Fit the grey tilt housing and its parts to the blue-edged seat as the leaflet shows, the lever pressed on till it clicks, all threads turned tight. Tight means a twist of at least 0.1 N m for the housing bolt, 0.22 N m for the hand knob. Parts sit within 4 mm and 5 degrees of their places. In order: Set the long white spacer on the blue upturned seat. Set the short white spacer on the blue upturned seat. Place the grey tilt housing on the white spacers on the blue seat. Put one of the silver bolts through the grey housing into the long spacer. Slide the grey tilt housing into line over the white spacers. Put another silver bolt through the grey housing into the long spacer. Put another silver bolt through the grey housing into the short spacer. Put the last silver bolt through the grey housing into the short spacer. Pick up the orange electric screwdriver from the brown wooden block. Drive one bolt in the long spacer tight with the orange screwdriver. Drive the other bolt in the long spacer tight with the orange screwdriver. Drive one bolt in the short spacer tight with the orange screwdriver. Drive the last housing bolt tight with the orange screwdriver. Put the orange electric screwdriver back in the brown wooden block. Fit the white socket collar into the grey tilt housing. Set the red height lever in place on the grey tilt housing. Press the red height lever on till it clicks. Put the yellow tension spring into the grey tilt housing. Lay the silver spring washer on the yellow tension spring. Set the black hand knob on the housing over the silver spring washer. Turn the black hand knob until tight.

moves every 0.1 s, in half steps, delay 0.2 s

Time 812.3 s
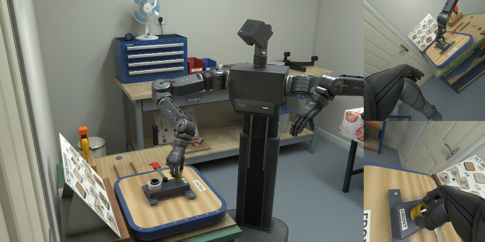C522 R489690569501600503452503412026t514519605i519557605m505557605r491536547l482535542e469622654 L610634553500600500593500537081t513510603i518411604m503410605r489410602l476412586e698605593

hold
Rt499512497
hold
hold
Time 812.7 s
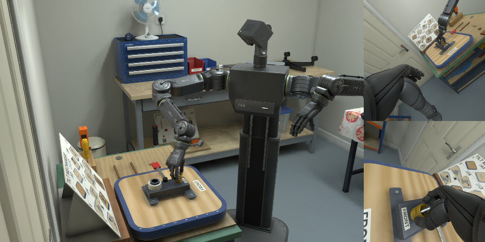C522 R489692569501600503452503412026t514519605i519557605m505557605r491536547l482535542e469622654 L611634553500600500593500537081t513510603i518411604m503410605r489410602l476412586e698605593

Rt500506499i500497499m500497499
R501500504t501500500i500501500m500499500
Rt501499500m500501500
Rt501499500i500502500m500502500
